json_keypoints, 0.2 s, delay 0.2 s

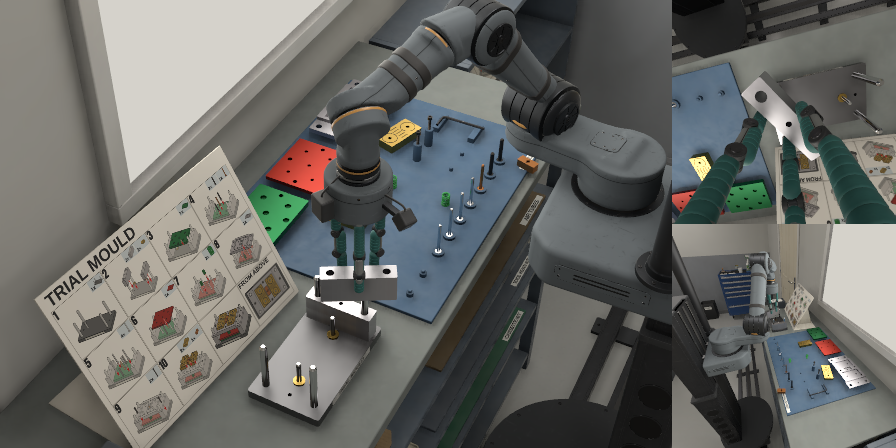R 370 359 179, -1 -1 -100, -46 89 0, 41. Base. Camera -127 1411 1331, 34 -66 -67, -89 -45 -1
{"arm": {"points": [370.7, 359.5, 298.9, 383.9, 331.7, 178.9, 355.4, 386.0, 178.9]}, "base": [0.0, 0.0, 0.000]}

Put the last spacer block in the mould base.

{"arm": {"points": [395.3, 441.3, 299.5, 399.7, 418.4, 179.5, 390.6, 464.9, 179.6]}}
